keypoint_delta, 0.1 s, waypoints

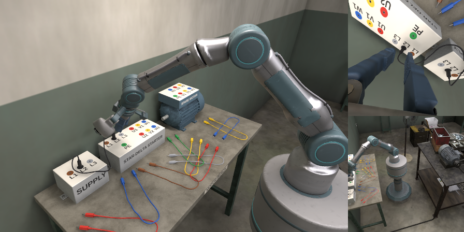R -203 549 803, -33 87 35, -38 22 -90, 27. Base. Camera 731, 2 52 86, 100 -4 0

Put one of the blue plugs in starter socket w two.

R513509461497477531531507525 B500500500
